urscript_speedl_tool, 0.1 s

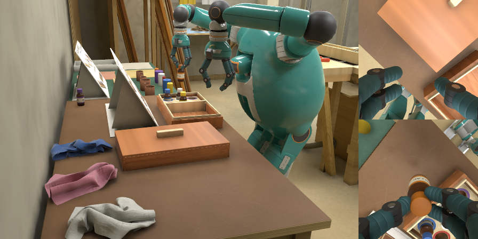R 7 327 1650, 0 100 1, 86 0 -51, 14, tips 0 -15 145, 12 15 146, -12 16 147. L 126 291 1137, -1 100 1, -86 -1 51, 37, tips 0 28 146, 12 -26 147, -12 -26 147. Base. Camera 502, 0 34 94, 100 0 0

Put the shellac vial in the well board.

speedl(in_tool([-0.058, 0.131, -0.014, 0.00, 0.00, 0.00]), a=5) # right
rq_move(255) # right
set_thumb([0.000, 0.000, 0.000]) # right
set_index([0.000, 0.000, 0.000]) # right
set_middle([0.000, 0.000, 0.000]) # right
speedl(in_tool([0.000, 0.000, 0.000, 0.00, 0.00, 0.00]), a=5) # left
rq_move(180) # left
set_thumb([0.000, 0.000, 0.000]) # left
set_index([0.000, 0.000, 0.000]) # left
set_middle([0.000, 0.000, 0.000]) # left
set_base([0.000, 0.000, 0.00])
